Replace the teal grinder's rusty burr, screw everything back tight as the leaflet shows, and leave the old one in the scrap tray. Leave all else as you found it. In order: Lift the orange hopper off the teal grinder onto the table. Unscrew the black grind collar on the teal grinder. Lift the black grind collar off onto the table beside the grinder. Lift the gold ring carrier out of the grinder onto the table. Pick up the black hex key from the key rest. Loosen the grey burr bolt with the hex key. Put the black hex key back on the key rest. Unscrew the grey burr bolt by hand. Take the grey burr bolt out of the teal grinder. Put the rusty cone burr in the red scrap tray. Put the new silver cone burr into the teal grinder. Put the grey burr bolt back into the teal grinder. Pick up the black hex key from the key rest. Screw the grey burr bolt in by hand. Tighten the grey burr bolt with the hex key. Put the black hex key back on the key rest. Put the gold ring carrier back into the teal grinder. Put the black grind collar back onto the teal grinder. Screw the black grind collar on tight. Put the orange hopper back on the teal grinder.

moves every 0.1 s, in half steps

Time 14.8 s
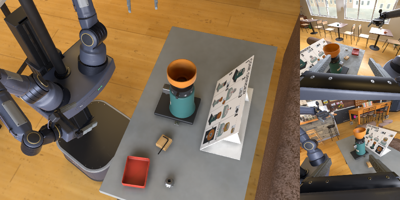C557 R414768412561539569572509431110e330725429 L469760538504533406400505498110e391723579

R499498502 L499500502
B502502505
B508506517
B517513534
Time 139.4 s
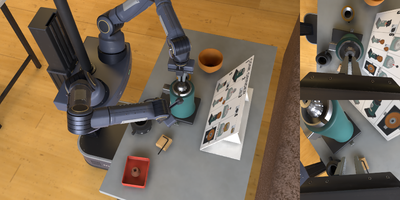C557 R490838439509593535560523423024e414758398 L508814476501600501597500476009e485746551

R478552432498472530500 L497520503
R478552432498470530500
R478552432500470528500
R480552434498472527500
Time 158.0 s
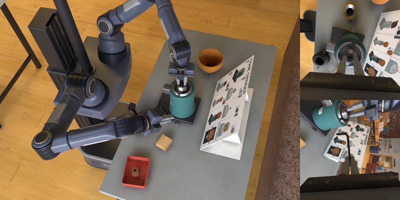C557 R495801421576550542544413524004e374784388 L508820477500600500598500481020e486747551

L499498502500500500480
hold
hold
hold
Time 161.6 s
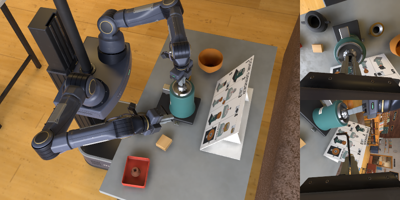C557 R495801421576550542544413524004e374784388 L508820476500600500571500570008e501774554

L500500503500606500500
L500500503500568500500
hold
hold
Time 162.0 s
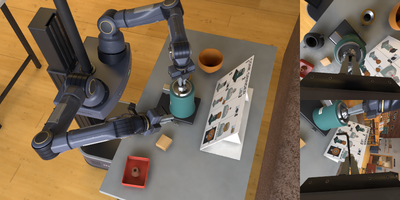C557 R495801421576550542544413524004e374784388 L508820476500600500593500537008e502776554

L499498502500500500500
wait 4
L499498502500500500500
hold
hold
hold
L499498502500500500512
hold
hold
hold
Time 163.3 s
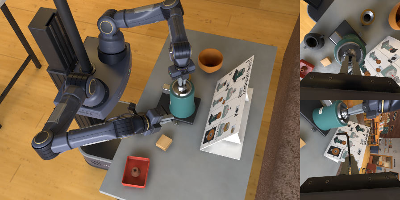C557 R495801421576550542544413524004e374784388 L508820476499600500593501536011e502775553

hold
hold
L499500504498486499500
L499498504500444497500
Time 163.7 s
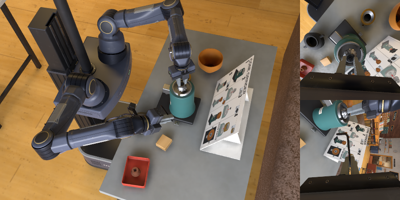C557 R495801421576550542544413524004e374784388 L508820476500600500592500539020e502775553

L499498504500406497500
L499496502498386499500
L500498503498386499500e496488502
L499496504500386500500
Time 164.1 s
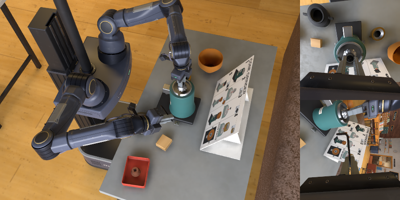C557 R495801421576550542544413524004e374784388 L508820476501600500551500586020e500772554

L497498503500386500500
L499498502498386499500
L499498502498386499500
L497498503497386500500
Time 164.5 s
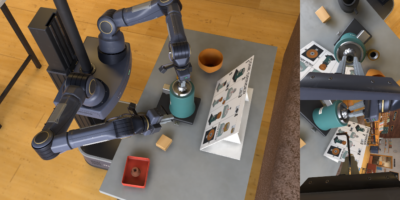C557 R495801421576550542544413524004e374784388 L508820477501600501464500593020e499768554

L497498503498384499500e494486501
L499498504498384499500
L500498503498382499500
L499498502498384499500
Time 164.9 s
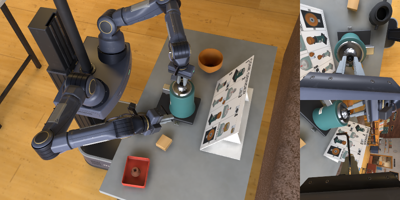C557 R495801421576550542544413524004e374784388 L508820477501600501407501538020e497764554

L499498502500384500500
L497498503498384499500
L499500504498384499500
L497498503498384499500e490484497
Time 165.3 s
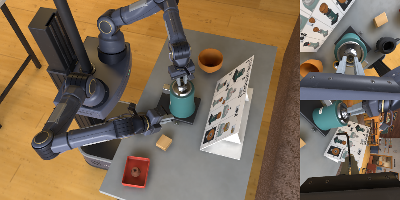C557 R495801421576550542544413524004e374784388 L508820477501600501409501458020e495759554

L499498502500384500500
L499498502498384499500
L499498502498388499500
L497498503498388499500
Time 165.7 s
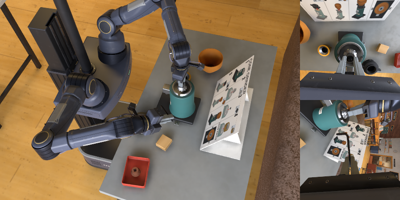C557 R495801421576550542544413524004e374784388 L508820476501600501460501409020e492755553

L497498503498386499500
L497498503500384500500
L499498504500384500500
L499500502498386499500e488486493
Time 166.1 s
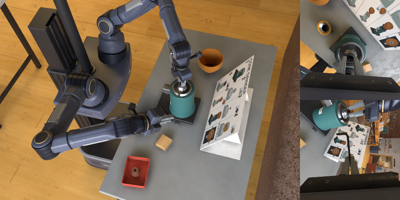C557 R495801421576550542544413524004e374784388 L508820477500600501547501412020e488750551

L499500502498384499500
L499500502498384499500
L499498502498398499500
L497500503500440500500
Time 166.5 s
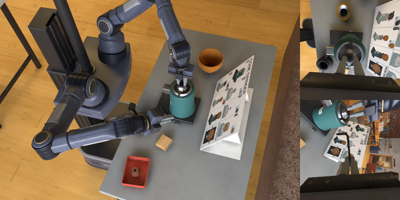C557 R495801421576550542544413524004e374784388 L508820476500600500596500471020e485747550

L499498504500478500500
hold
L499498502500500500480
hold
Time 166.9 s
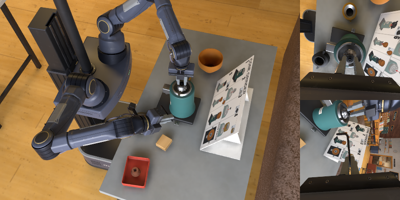C557 R495801421576550542544413524004e374784388 L508820477500600500598500481020e485746550

hold
hold
hold
hold
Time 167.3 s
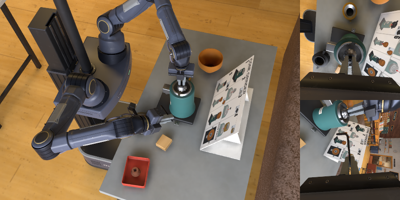C557 R495801421576550542544413524004e374784388 L508820476500600500598500481009e485746550

L499500504500514500500
L499500504500554500500
L499500504500592500500
L499500504500610500500
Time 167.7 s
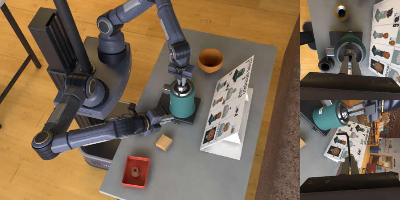C557 R495801421576550542544413524004e374784388 L508820476500600500586500449009e486748551

L499500504502616501500
L499500504502614501500
L499500504502612501500
L499500504500614500500
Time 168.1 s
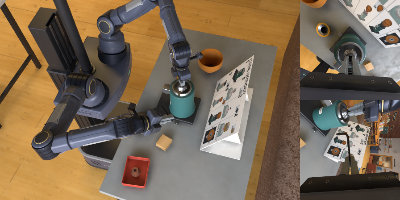C557 R495801421576550542544413524004e374784388 L508820476500600501531501405009e490752552

L499500504500614500500e522528505
L499500504502614501500
L499500504502614501500
L499500504502616501500
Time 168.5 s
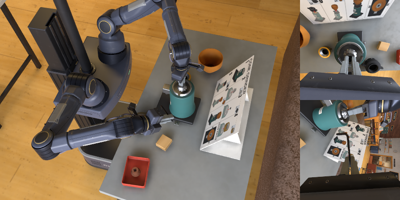C557 R495801421576550542544413524004e374783388 L508820476500600501453501412009e493757553

L499500504500614500500
L499500504500616500500
L499500504502614501500
L499500504502616501500
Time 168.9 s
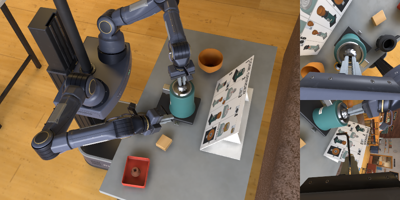C557 R495801421576550542544413524004e374784388 L508820476501600500403501474009e496761554

L499500504502616501500e513528500
L499500504500612500500
L499500504500614500500
L499500504500614500500
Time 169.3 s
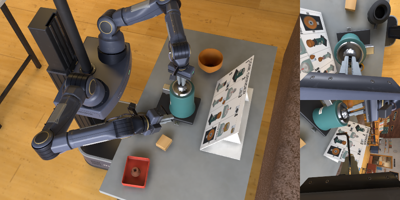C557 R495801421576550542544413524004e374784388 L508820476501600500414501552009e498766554

L499500504502616501500
L500500503503612500500
L500500503503616500500e509526495
L500500503500614500500
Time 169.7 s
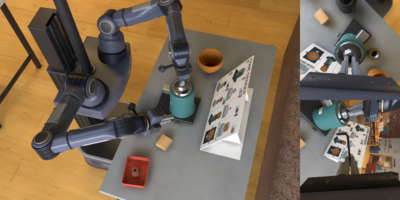C557 R495801421576550542544413524004e374784388 L508820476501600500479500598009e500770554

L500500503500616500500
L500500503500614500500
L500500503500616500500
L500500503500616500500
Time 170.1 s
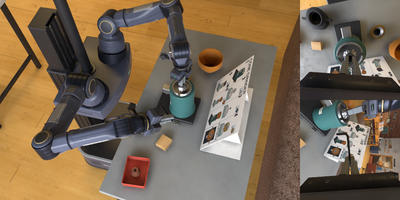C557 R495801421576550542544413524004e374784388 L508820477500600500566500576009e501773554

L500500503500602500500e506520492
L500500503500560500500
L500500503500520500500
hold
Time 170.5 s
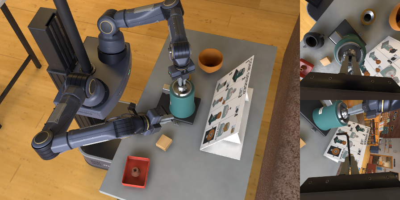C557 R495801421576550542544413524004e374784388 L508820477500600500593500537009e502776554

hold
L499498502500500500500
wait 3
L499498502500498500512
hold
hold
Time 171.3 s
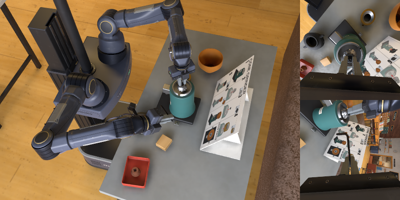C557 R495801421576550542544413524004e374784388 L508820477499600500593501537020e502776553

L497498503498500499500
L497498503498492499500
L497498503501454498500
L499498502500412500500
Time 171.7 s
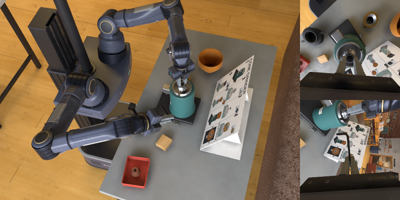C557 R495801421576550542544413524004e374784388 L508820477500600500583500556021e502775554

L499498502498390499500
L500498503498386499500e496488502
L497498503500386500500
L499498502500388500500
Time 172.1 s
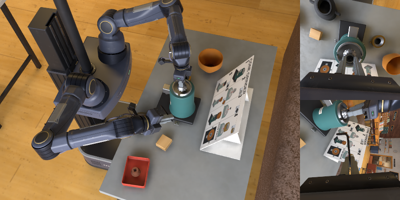C557 R495801421576550542544413524004e374784388 L508820477501600500528500596021e500772554

L500498503498384499500
L499498502498386499500
L497498503498386499500e494486501
L497498503498384499500
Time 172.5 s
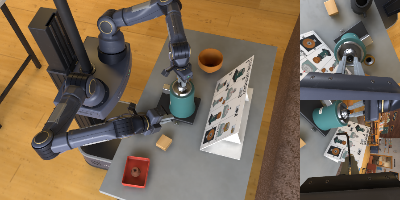C557 R495801421576550542544413524004e374784388 L508820476501600500441500580021e499767554

L499498504500386500500
L499498504500384500500
L499498502498386499500
L499498502498384499500
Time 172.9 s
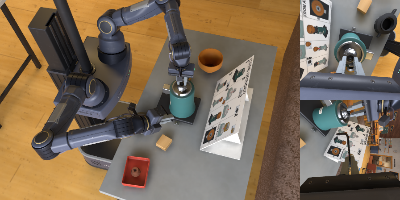C557 R495801421576550542544413524004e374784388 L508820477501600501401501512021e497763554

L497498503498386499500e491484498
L497498503498386499500
L497500503498384499500
L499498502498384499500
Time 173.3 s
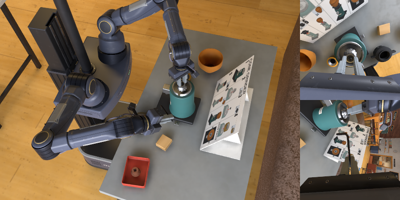C557 R495801421576550542544413524004e374784388 L508820477500600501424501435021e495759554

L499498502500384500500
L499498502498386499500
L497498503498384499500
L499498504498386499500e490484497
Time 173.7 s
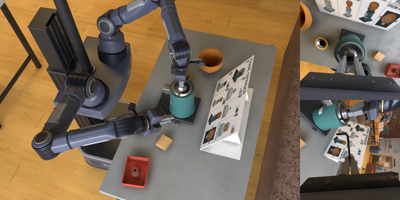C557 R495801421576550542544413524004e374784388 L508820477500600501494501400021e491754553

L500498503500386500500
L499500502500384500500
L499498502500384500500
L497498503498386499500
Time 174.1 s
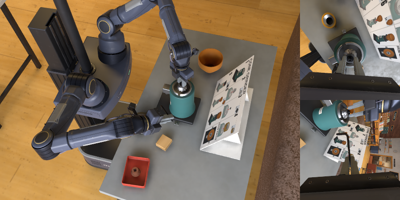C557 R495801421576550542544413524004e374784388 L508820476500600500569501428021e489750551

L499500504498386499500
L497500503498394499500
L499500502500430500500
L499498502500472500500
